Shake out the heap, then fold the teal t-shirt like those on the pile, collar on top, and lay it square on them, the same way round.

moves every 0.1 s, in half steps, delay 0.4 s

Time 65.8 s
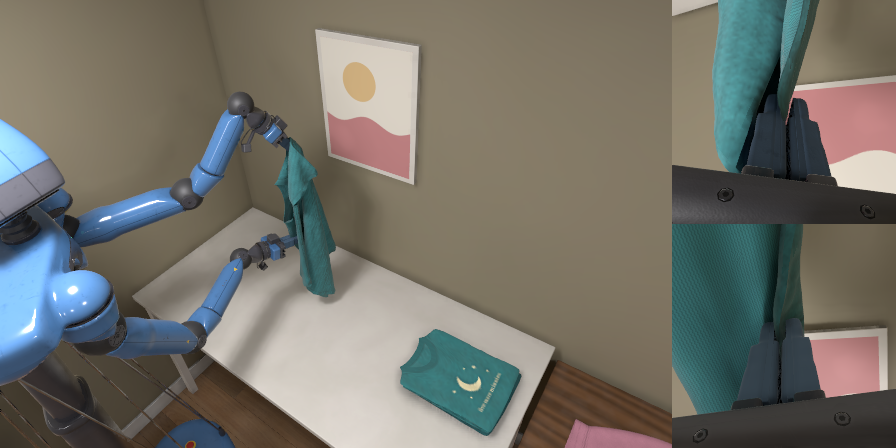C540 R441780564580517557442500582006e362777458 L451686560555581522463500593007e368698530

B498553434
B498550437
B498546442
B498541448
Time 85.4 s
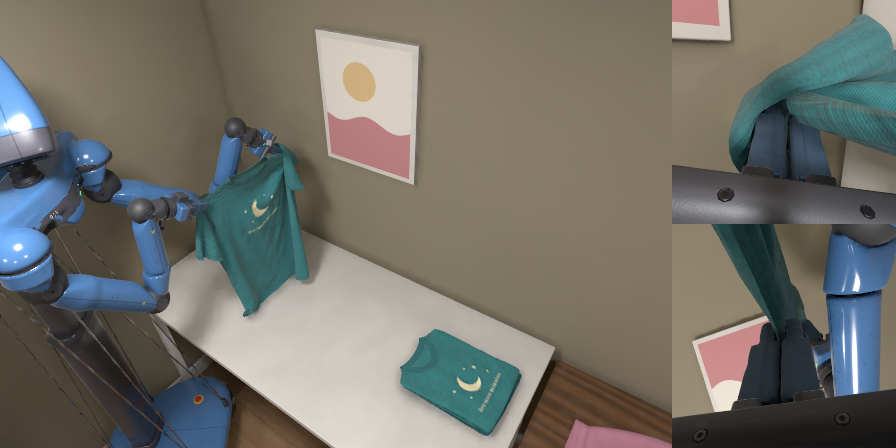C540 R371724550554548569427485567006e327773494 L429726623557573538448568448007e359752585

R512494514 L512494516
R472524463 L472522463
R445540426 L445536426
R456528438 L456526438
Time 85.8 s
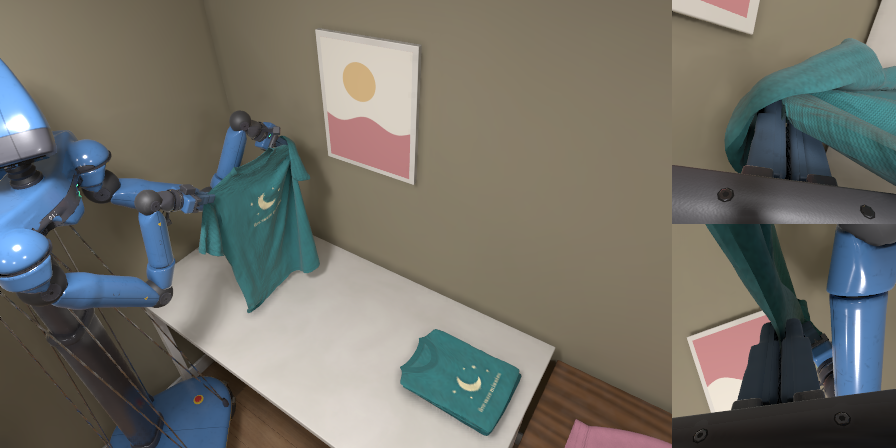C540 R377719557554548570427485567006e331768498 L435721630557573539460565436007e362745589

R481508470
R498502498 L498504498
hold
hold
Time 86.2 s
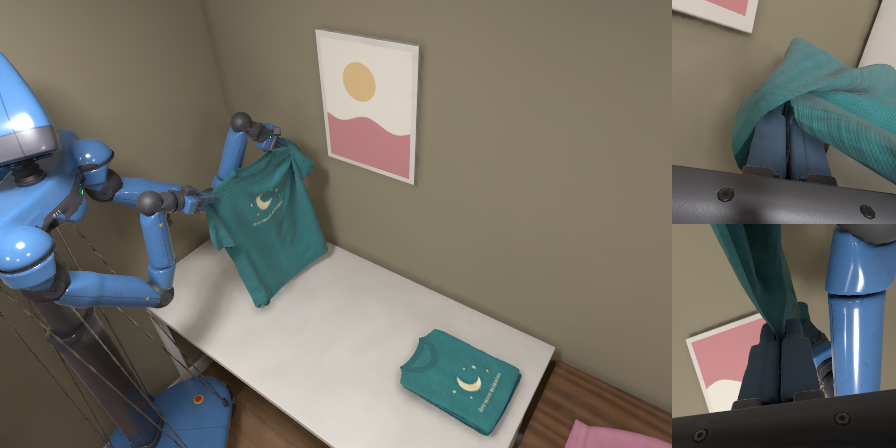C540 R374723554554547570427485567006e329772495 L432725627557572539460566436007e360750586

hold
hold
hold
hold
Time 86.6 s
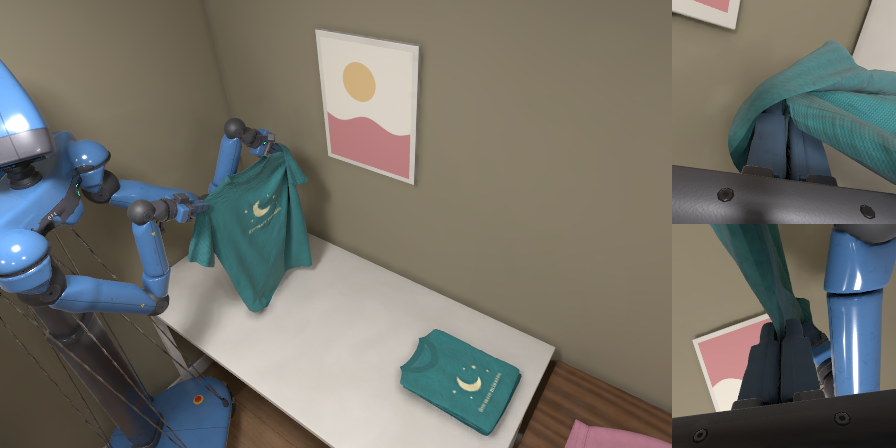C540 R372724550554547570427484567006e327774493 L430726623557572539460566436007e359752585

hold
hold
hold
hold
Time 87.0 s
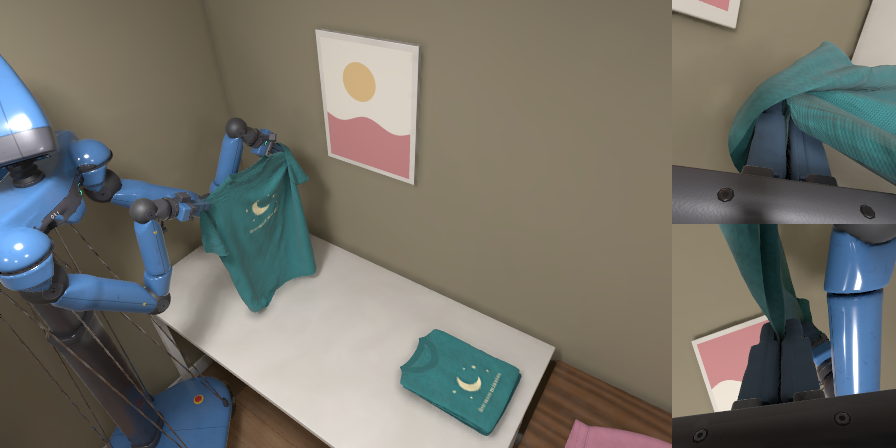C540 R372724550554547570427485567006e327774493 L430726623557572539460566436007e359752585

hold
hold
hold
hold
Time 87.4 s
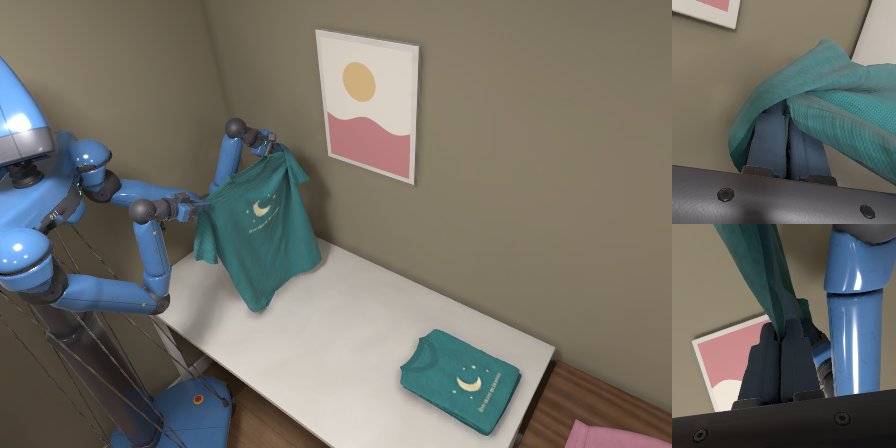C540 R372724550554547570427485567006e327774493 L430726623557572539460566436007e359752585

hold
L502500500
hold
hold
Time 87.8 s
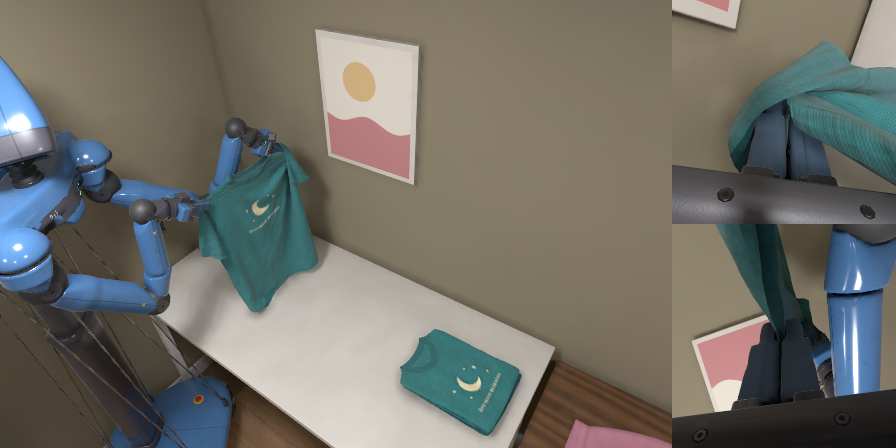C540 R372724550554547570427485567006e327774493 L430726623557572539460566436007e359752585

hold
R494502499 L494504499500500500500
R488510502500502502500 L489510502502502500500
R481520503497502504500 L485520504502504502500
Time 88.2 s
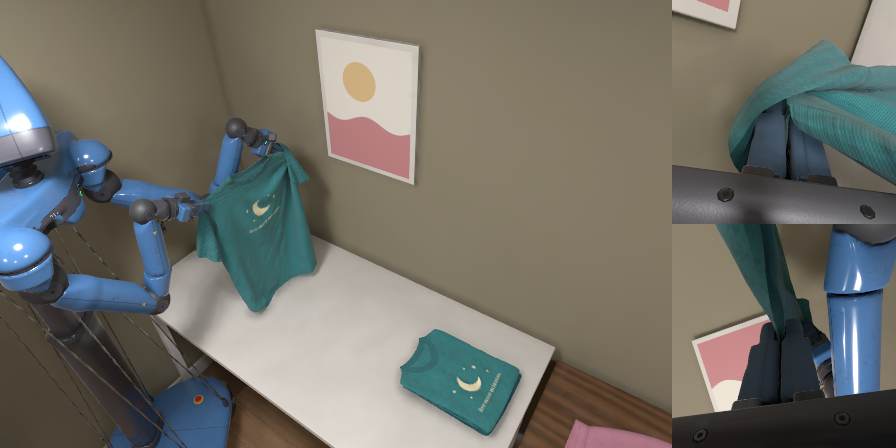C540 R372724550554547570427485567006e327774493 L430726623557572539460566436007e359752585

R479526503497502504500 L481528503501504504500
R482532501497502506500 L481534503503504505500
R482538497497502508500 L486540500503504505500
R489544492497502508500 L493544495503506507500
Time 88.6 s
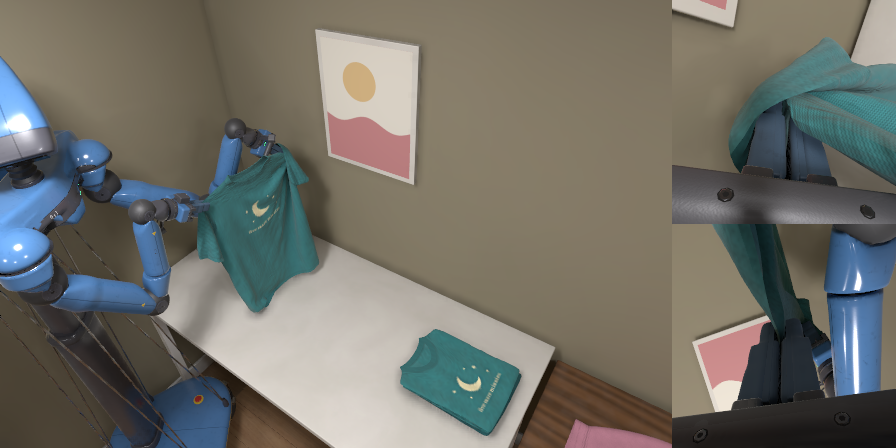C540 R371725550554548570428484567006e326774493 L429727623557572539460566436007e358753585

R498548489494504509500 L498546489503508509500
R507550483492504511500 L507550483500508510500
R516554474492504511500 L518554477500510512500
R528558468490504513500 L528558468500510512500
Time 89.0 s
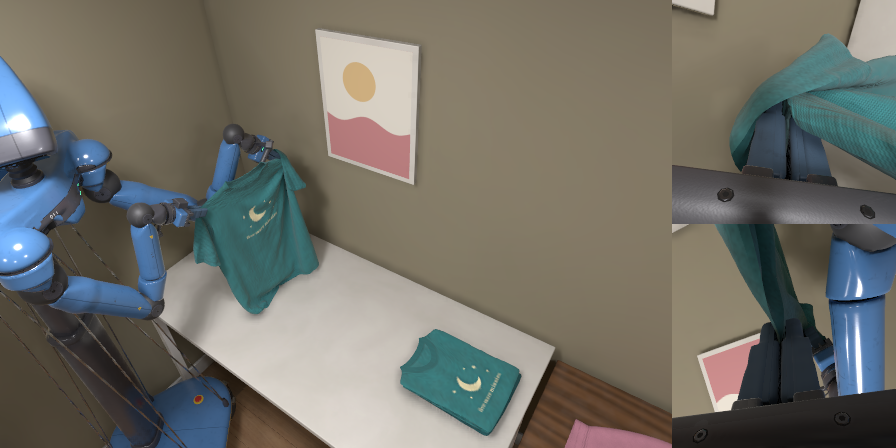C540 R367732551553552568429483568006e321778490 L425734624556574538455565439007e354759585

R535560461490504513500 L535558461500510512500
R542562456492504513500 L541560458500510512500
R544564455492504513500 L544560457498510512500
R546562455492504513500 L544560457498510512500
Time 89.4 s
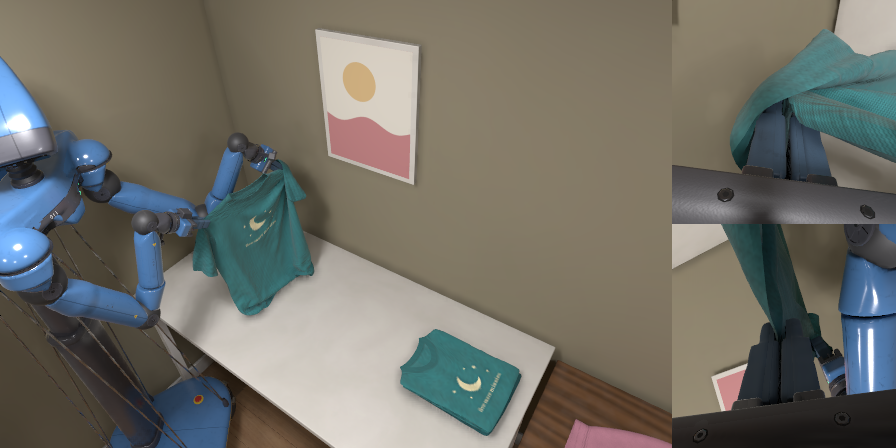C540 R367742548551557564431481570006e319782484 L426743622553577535448562442007e352763582

R546564455490504513500 L544560457500510510500
R544562457490504513500 L543558459501508508500
R541562458490506513500 L543556462499508508500
R541560458490506511500 L542554464501510506500
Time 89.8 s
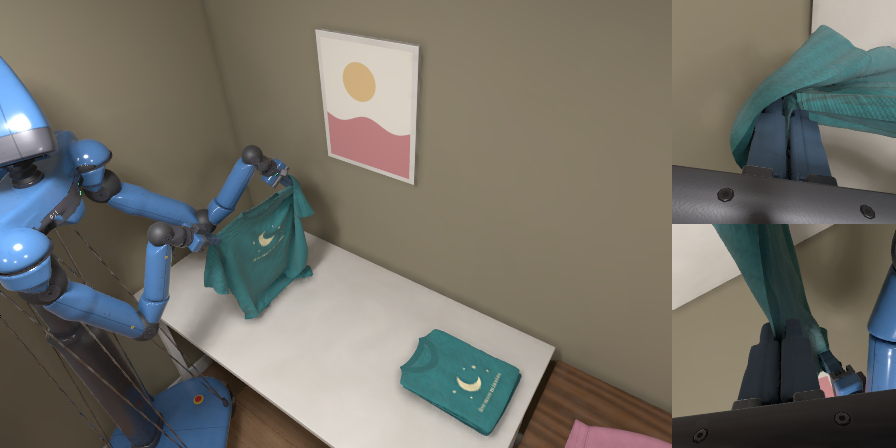C540 R376756539546567559435480574006e320785475 L435758612547583530436556447007e352764577

R543560459490506511500 L540554464502510502500
R543560459492506511500 L543554462502510500500
R543560459492506511500 L543554460502510502500
R544560457490506511500 L545554461502508502500
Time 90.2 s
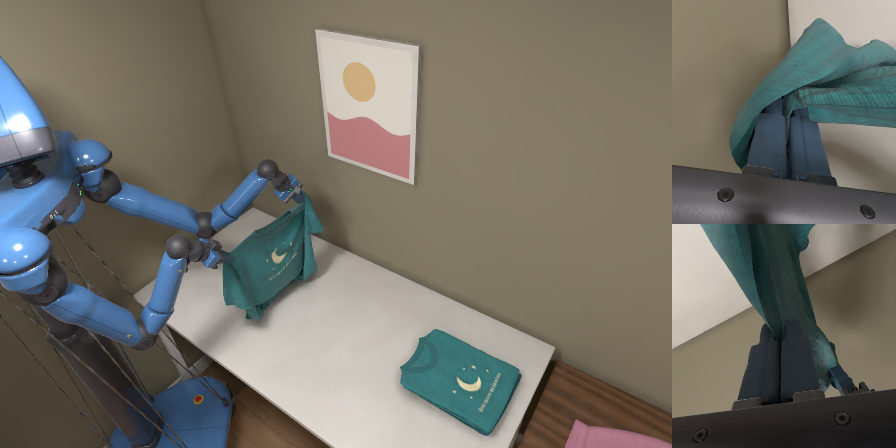C540 R386770530541575552439479577006e320787469 L445771603542587527428550451007e355763572

R546560455490506513500 L545556461502508502500
R548560455490506513500 L547554461502510500500
R548560455490506511500 L547554461502510500500
R546556457490506509500 L547550463502508502500
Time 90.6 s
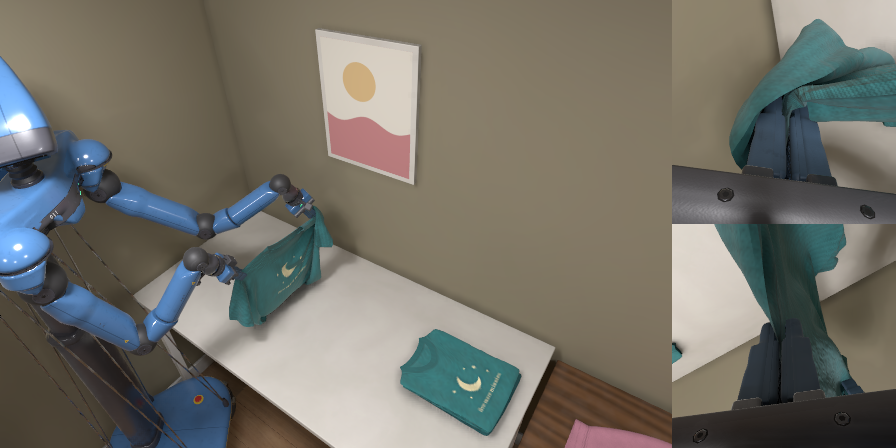C540 R395783521536581546444479580006e321787465 L455783595542587525424549457007e357762568

R541550460492504509500 L542544466502508502500
R532540469493504507500 L531534473
R520526479495504505500 L519522483500504500500
R510512489 L510510491
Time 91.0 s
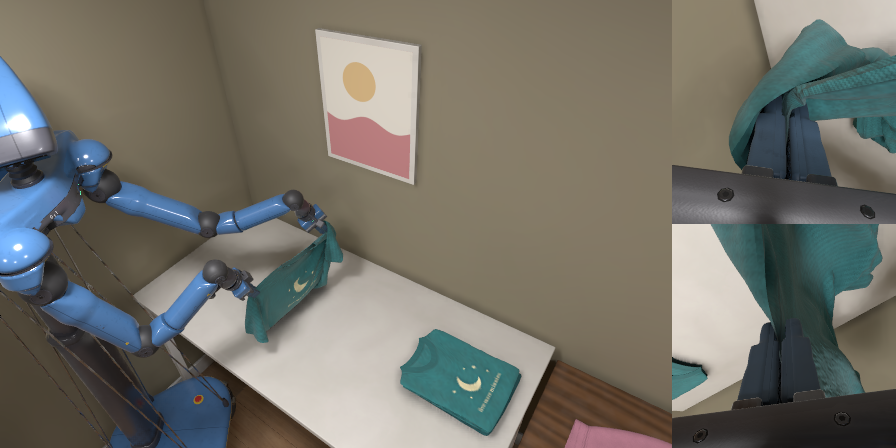C540 R404794513531586540448480583006e325786462 L464795587542588523421548463007e362756564

R503504496
hold
hold
hold
